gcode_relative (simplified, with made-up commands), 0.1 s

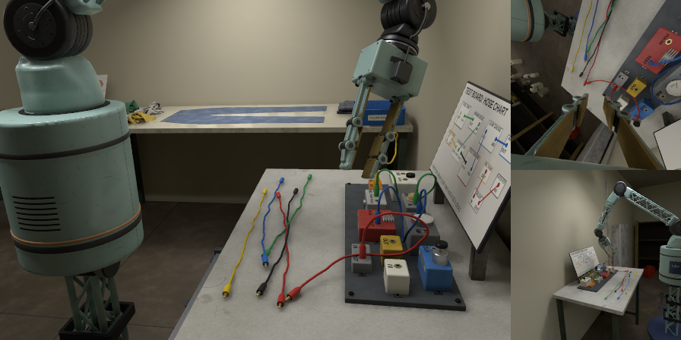R -10 -660 227, -46 30 -84, 28 -85 -45, 41. Base. Camera -886 -612 501, 93 18 -31, 17 -98 -5

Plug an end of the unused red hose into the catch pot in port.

G91 G1 X-4.9 Y4.9 Z0.5 A2.9 B-0.5 C2.9 S45.9
